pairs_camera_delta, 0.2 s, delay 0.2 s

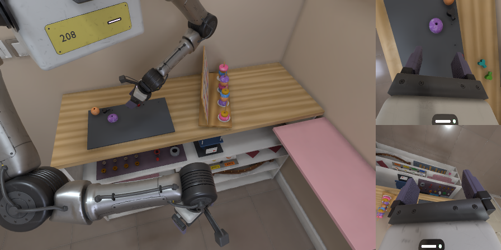R 18 239 582, -1 65 76, -73 52 -45, 94. L -265 -119 1009, -68 44 59, 7 -76 65, 65. Base. Camera 1679, 1 -65 -76

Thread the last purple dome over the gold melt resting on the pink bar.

R: position x=+0 y=+0 z=+0 | L: position x=-107 y=+23 z=+28 rotation rx=+0.0 ry=+0.1 rz=+0.0 | base forward=+0 left=+0 turn_left=+0.0
